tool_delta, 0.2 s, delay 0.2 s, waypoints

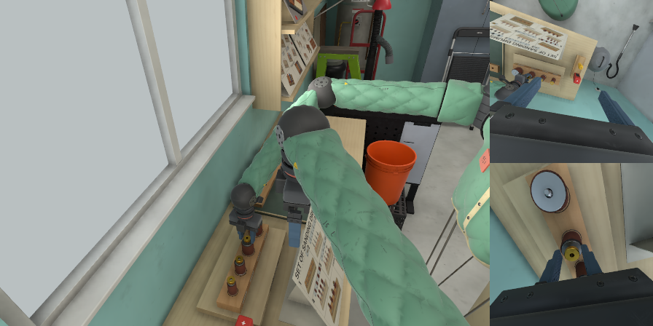R -51 911 769, 0 100 -1, 91 0 -42, 37. L 80 476 446, 0 100 0, -26 0 -97, 110. Base. Camera 1058, -4 59 81, 100 6 0

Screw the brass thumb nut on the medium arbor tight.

R499501499500500457500 L500500500500500500500 B500500500
